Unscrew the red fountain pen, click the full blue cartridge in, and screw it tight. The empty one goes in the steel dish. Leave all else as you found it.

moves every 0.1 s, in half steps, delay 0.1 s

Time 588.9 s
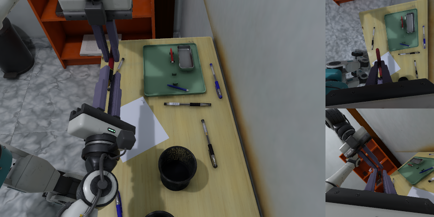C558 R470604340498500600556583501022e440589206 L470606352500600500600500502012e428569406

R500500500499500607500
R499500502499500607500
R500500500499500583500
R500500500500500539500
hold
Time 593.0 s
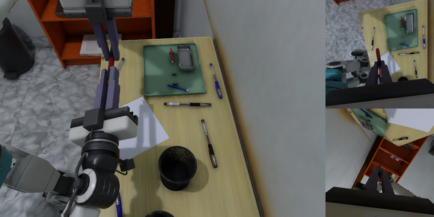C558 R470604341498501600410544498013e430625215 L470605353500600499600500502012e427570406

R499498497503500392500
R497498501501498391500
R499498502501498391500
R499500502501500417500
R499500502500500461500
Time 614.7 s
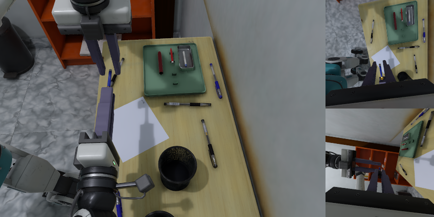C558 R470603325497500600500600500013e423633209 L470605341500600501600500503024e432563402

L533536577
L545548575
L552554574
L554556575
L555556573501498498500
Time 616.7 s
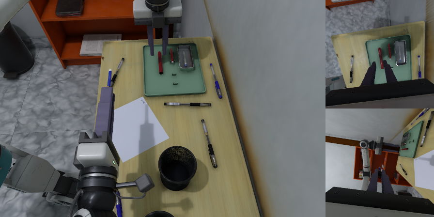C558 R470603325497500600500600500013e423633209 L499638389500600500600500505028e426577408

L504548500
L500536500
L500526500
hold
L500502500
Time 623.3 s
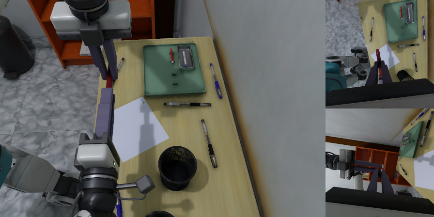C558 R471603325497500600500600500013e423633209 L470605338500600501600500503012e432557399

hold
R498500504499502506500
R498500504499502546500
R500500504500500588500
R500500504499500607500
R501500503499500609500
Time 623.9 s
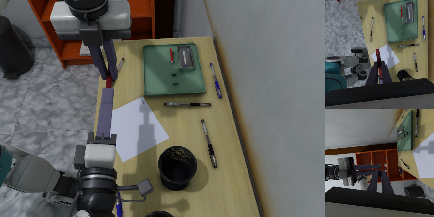C558 R470604325497500600466594499013e424632207 L470605338500600501600500503012e432557399

R501498503499500609500
R500498504498502611500
R500498504498502611500
R499498502499502609500
R501500503500502610500e513468477
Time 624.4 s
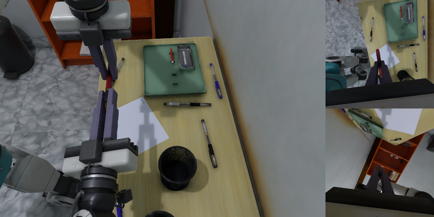C558 R470603325497500600402518497013e427626202 L470605338500600501600500503012e432557399

R501500503500502612500
R501500503498500611500
R501500503498500611500
R501500503498502611500
R501500503498502611500
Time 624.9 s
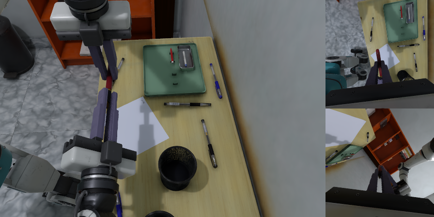C558 R470604325497500600435424498013e430618197 L470605338500600501600500503012e432557399

R501500503498502611500
R501500503498502611500
R501500503497500608500
R501500503497500608500
R501500503498500611500
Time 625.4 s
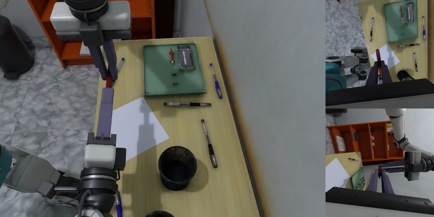C558 R470603325497499600533406500013e433608194 L470605338500600501600500503012e432557399

R501500503498502611500
R501500503498502611500
R501500503498500611500
R501500503498500611500
R501500503498500611500
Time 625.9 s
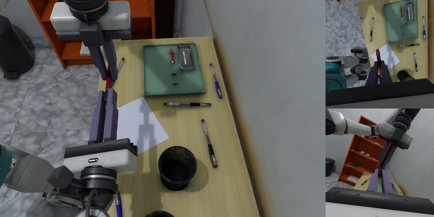C558 R470603325497499600598481503013e435598192 L470605338500600501600500503012e432557399

R501500503496500610500
R501500503496502610500
R501500503498502611500
R499500502498502611500
R501500503498500611500
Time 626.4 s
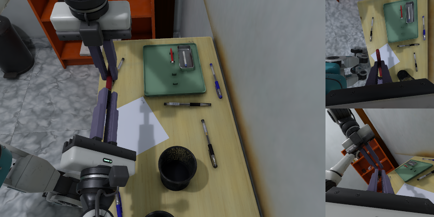C558 R470603325497500600573569502013e437588193 L470605337500600501600500503012e432557399

R501500503498500611500
R501502503498502611500
R499500502497502602500
R499500502498500563500
R501500503499500522500
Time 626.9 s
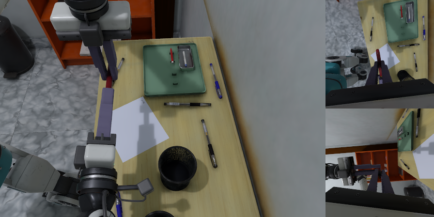C558 R470603325498499600469595500013e438578196 L470605337500600501600500503012e432557399

hold
hold
R499500502500502500510
R499500502500502500509
hold
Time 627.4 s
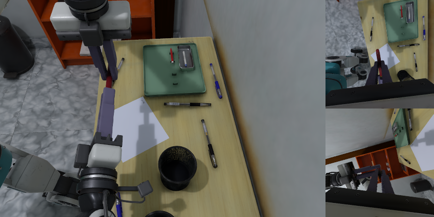C558 R470603325498499600460592500013e438577196 L470605337500600501600500503012e432557399

hold
hold
hold
R500500500499500493500
R500500500499500453500
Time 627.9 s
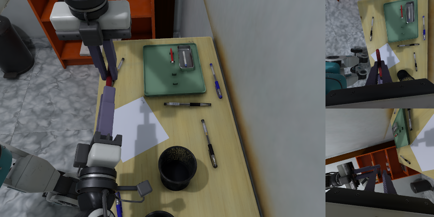C558 R470603325498500600461592500022e438577196 L470605337500600500600500503012e432557399

R502500501500500412500
R501500498502500395500 L501502503
R501500498501500391500 L500504504500502500500
R500500500501500391500
R502500501501500391500
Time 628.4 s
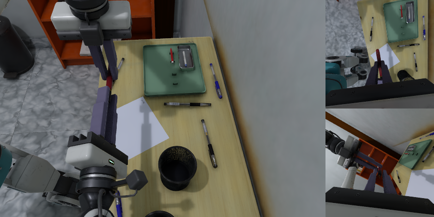C558 R470603325498500600545590501022e437584194 L470605338500600500600500502012e432557399

R500498500501500393500
R500498500501500393500
R500500500501500391500
R500502500501500391500
R500500500501500393500
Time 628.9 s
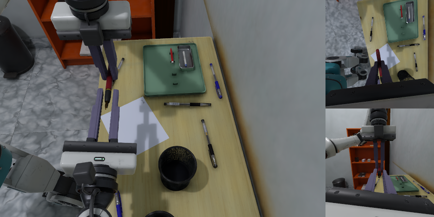C558 R470603325498500600600506502022e436594193 L470605338500600500600500502012e432557400

R500500500501500393500
R500500500501500391500
R500500500501500391500
R500500500502500393500
R499498502502500393500
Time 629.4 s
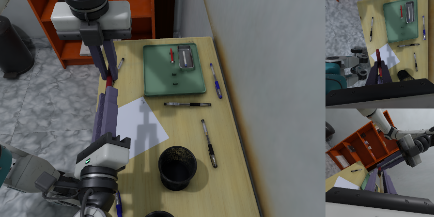C558 R471604325498500600563423502022e434604193 L470605338500600500600500502012e432557400

R499500502501500391500
R498500499501500391500
R500500500501500393500
R500500500501500393500
R500500500501500391500
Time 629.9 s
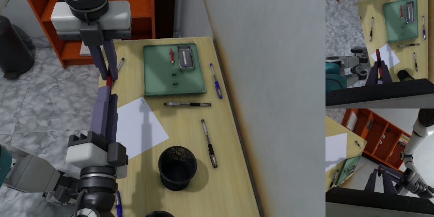C558 R470603325498500600465406499022e431614196 L470605338500600500600500502012e432557400

R500500500501500391500
R499500502501500391500
R500500500501500393500
R500500500501500393500
R500498500501498391500
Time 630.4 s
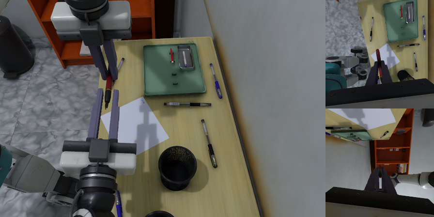C558 R471603325498500600400493498022e428624200 L470605338500600500600500502012e432557400

R500500500501498391500
R499500502501500391500
R500500500501500391500
R500500500501500393500
R500500500501500393500
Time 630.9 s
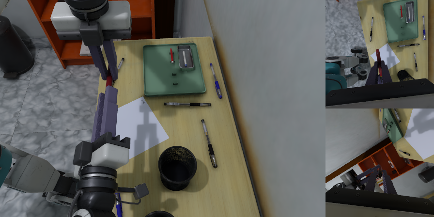C558 R470603325498500600444583499022e424630206 L470605338500600500600500502012e432557400

R499500502502500400500
R499500502502500437500
R500500500499500478500
hold
R500500500500500500487
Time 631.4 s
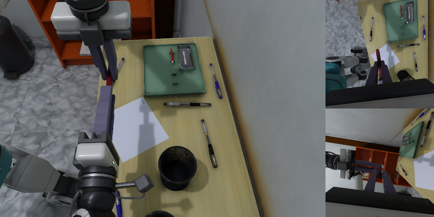C558 R470603325498500600501600500022e423633209 L470605338500600500600500502012e432557400

hold
hold
hold
R500498500500500509500
R500498500500500548500
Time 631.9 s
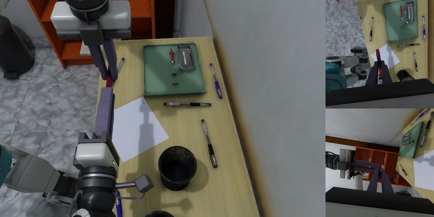C558 R470604325498500600500600500013e423633209 L470605338500600500600500502012e432557400

R500498500500500588495
R500498500498500605504
R500498500499500607500
R500498500500500610500e510480478
R500498500500500610500
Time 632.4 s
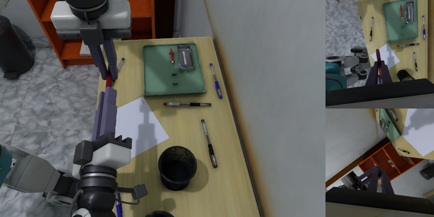C558 R470604325498501600431572498012e425630206 L470605338500600500600500502012e432557400

R501498498499500609500
R501498498499500609500
R500498500501502608500
R500498500499502607500
R501498498499500609500
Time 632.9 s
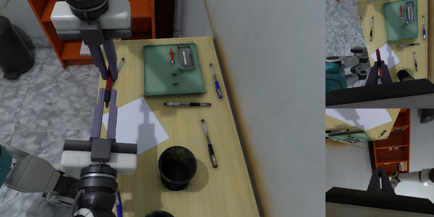C558 R470604325498500600406466498013e428624201 L470605338500600500600500502012e432557400

R503498499500500610500
R503500499499502609500
R501500498499502609500
R501500498499502609500
R503500499499500609500
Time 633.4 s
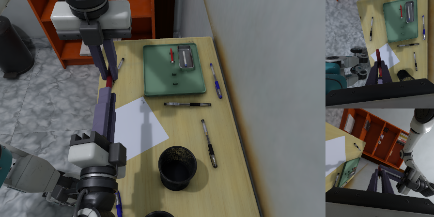C558 R470604325497500600483402499013e431615196 L470605338500600500600500502012e432557400

R503500499499500607500
R501500498498502607500
R501500498497502608500
R501500498499500609500
R501500498499500609500
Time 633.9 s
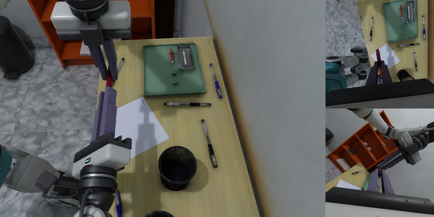C558 R470603325498500600576435502013e434605193 L470605338500600500600500502012e432557400

R501500498497500608500
R501500498497500608500
R501500498499500609500
R501500498499500609500
R501500498498500607500
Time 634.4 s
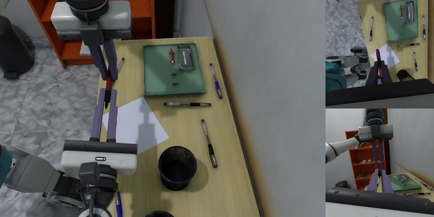C558 R470603325498500600594534502013e436595193 L470605338500600500600500503012e432557400

R500500500498500607500
R500500500499500609500
R499500497499500609500
R499500497499500609500
R499500497499500609500
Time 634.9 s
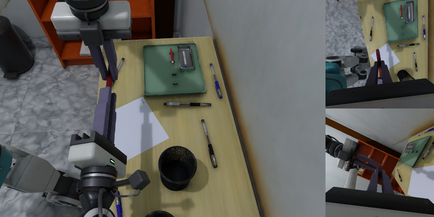C558 R470603326498500600518598500013e437585194 L470605338500600500600500502012e432557400

R501500498498500600500
R501500498499500561500
R501500498500500520500
R499500497501500503500
hold
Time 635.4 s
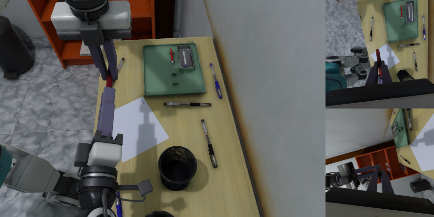C558 R470604326498500600460591499013e438578196 L470605338500600500600500503012e432557400

R501500498501500498510
R501500498501500498509
hold
hold
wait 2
R497500501500500491500
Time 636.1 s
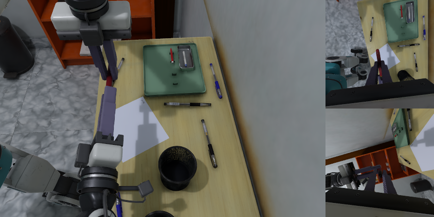C558 R471603325498500600460591499022e438578196 L470605338500600500600500502012e432557400

R497500501499500453500
R498500499500500412500
R500500500502500395500
R500500500501498393500 L501500498
R500500500501500391500
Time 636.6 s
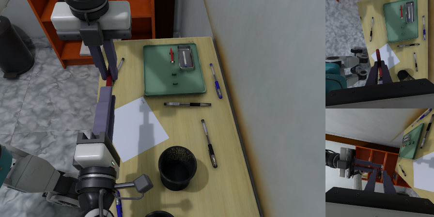C558 R470603325498500600514599500022e437584194 L470605338500600500600500502012e432557399

R500500500501500391500
R500500500501500393500
R502500501501500393500
R500500500502500393500
R500500500502500393500
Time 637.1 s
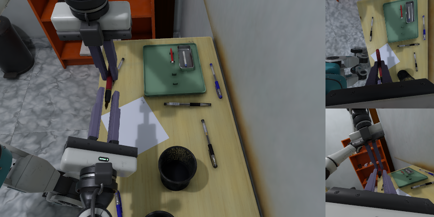C558 R470603325498500600593538502022e436593193 L470605338500600500600500502012e432557399

R500500500501500393500
R500500500501500393500
R500500500501500391500
R500500500501500391500
R500500500501500393500
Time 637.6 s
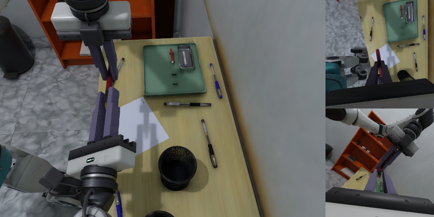C558 R470603325498500600579439502022e434603193 L470605338500600500600500502012e432557399

R499500502502500393500
R497500501502500393500
R500500500501500393500
R500498500501500393500
R500500500502500393500
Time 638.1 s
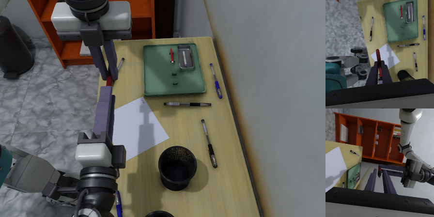C558 R470603325498500600488401500022e431613195 L470605338500600500600500502012e432557399

R500500500501500393500
R500500500501500391500
R500498500501500391500
R500500500502500393500
R499500502501500393500e491522516
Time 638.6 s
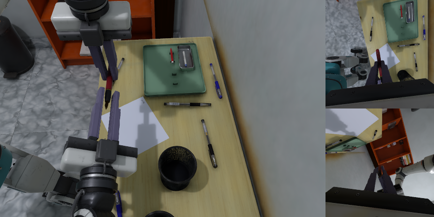C558 R471603325498500600408461498022e428623200 L470605338500600500600500502012e432557399

R500502500501500393500
R500498500501498391500
R500500500501500391500
R500500500501500393500
R499500502502500400500
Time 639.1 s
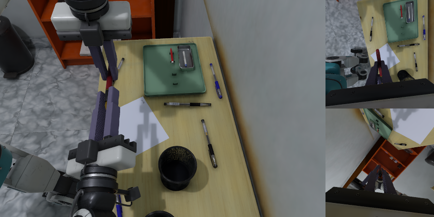C558 R471603325498500600419559498022e425629205 L470605338500600500600500502012e432557399

R500500500501500439500
R500500500500500480500
hold
R500500500500500500487
hold
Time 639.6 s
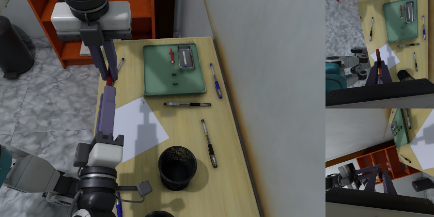C558 R470603325498500600456590499022e424632207 L470605338500600500600500502012e432557399

hold
hold
R500498500499500506500
R500498500500500544500
R500498500500500586495
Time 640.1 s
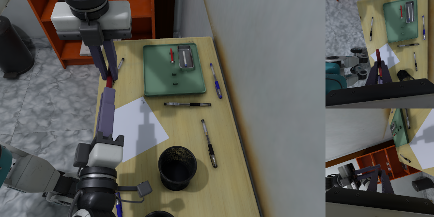C558 R470604325498500600454589499013e424632207 L470605338500600500600500502012e432557399

R500498500499500603504
R502498501498500605500
R500498500500500606500
R500500500499500607500
R500500500499500607500
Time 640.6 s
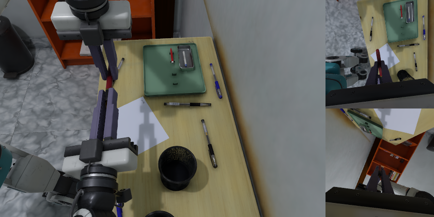C558 R470604325498500600402517498012e426627203 L470605338500600500600500503012e432557399

R500498500500500606500e513468477
R500498500498500605500
R500498500498500605500
R500498500500502606500
R500500500500500606500
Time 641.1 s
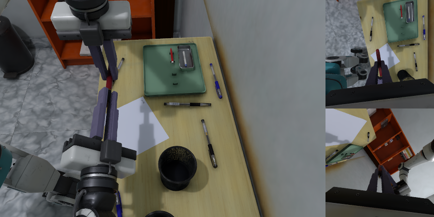C558 R470604325497500600434425498012e430618198 L470605338500600500600500502012e432557399

R500498500498500605500
R500498500498500605500
R500498500498500605500
R500500500498500605500
R500500500500500606500
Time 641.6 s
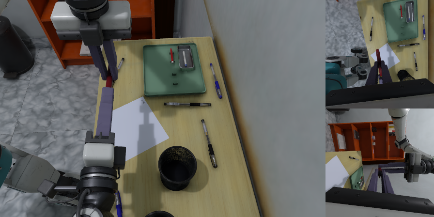C558 R470604325497500600528404501012e433609194 L470605338500600500600500502012e432557399

R500498500498500607500
R500498500498500607500 L500500500
R500498500498500605500
R500500500498500605500
R500500500498500605500
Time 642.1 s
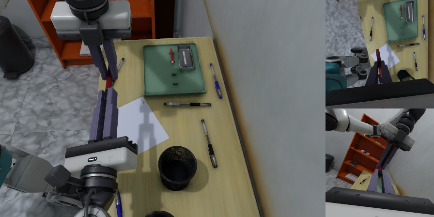C558 R470603325497500600597474502012e435600193 L470605338500600500600500502012e432557399

R500500500498500605500
R500500500498500605500
R500500500498500605500
R500500500498500605500
R501500498498500605500
